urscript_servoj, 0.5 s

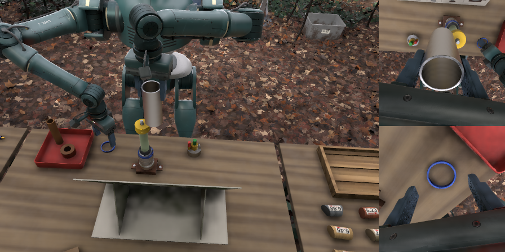R joints 99 42 -124 119 -99 62 115, 367 -171 818, 0 1 -100, -61 -79 -1, 77. L joints 115 15 -90 77 -67 102 -127, 467 35 1130, -1 0 -100, -20 -98 0, 53. Torso joints 368. Base. Camera 1058 124 1633, -69 2 -73, -1 100 4
servoj([1.7211, 0.7404, -2.1642, 2.0845, -1.7236, 1.0811, 2.0068]) # right
rq_move(77) # right
servoj([2.0020, 0.2603, -1.5626, 1.3436, -1.1762, 1.7841, -2.2137]) # left
rq_move(133) # left
set_torso([0.368])
set_base([0.000, 0.000, 0.0000])

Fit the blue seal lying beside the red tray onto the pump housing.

servoj([1.7234, 0.7415, -2.1648, 2.0859, -1.7234, 1.0805, 2.0068]) # right
servoj([1.9695, 0.2797, -1.5268, 1.3503, -1.1464, 1.7377, -2.2006]) # left
rq_move(155) # left
set_base([0.000, 0.000, -0.0003])
